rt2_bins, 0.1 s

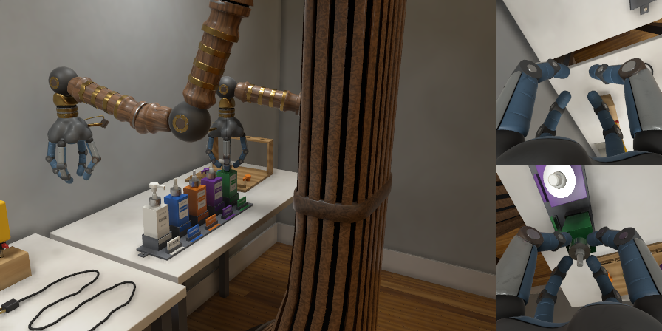R 395 -147 170, 0 0 -100, 53 -85 0, 41, tips 0 -30 179, 30 0 178, 0 31 178, -31 1 178. L 614 363 235, 0 -1 -100, -91 -43 0, 50, tips 0 35 178, 34 0 179, 0 -35 179, -35 0 179. Base. Camera -549 1271 698, 49 -82 -30, -86 -52 0

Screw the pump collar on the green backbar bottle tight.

0 128 128 128 128 128 167 200 128 128 128 128 128 128 128 128 128 128 128 128 128 128 128 128 128 128 189 128 128 128 128 128 128 128 128 128 128 128 128 128 128 128
